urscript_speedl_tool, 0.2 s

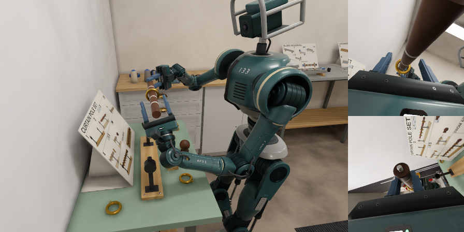R -110 284 928, -61 7 -79, 10 99 1, 27. L -77 288 717, -29 -72 62, 95 -26 14, 72. Base. Camera 605, -1 43 90, 100 1 0

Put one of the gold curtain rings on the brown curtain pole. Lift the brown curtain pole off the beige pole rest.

speedl(in_tool([0.099, 0.138, -0.105, 0.00, 0.00, 0.00]), a=5) # right
rq_move(255) # right
speedl(in_tool([0.078, -0.005, -0.126, 0.25, -0.46, 0.22]), a=5) # left
rq_move(88) # left
set_base([0.000, 0.000, 0.00])
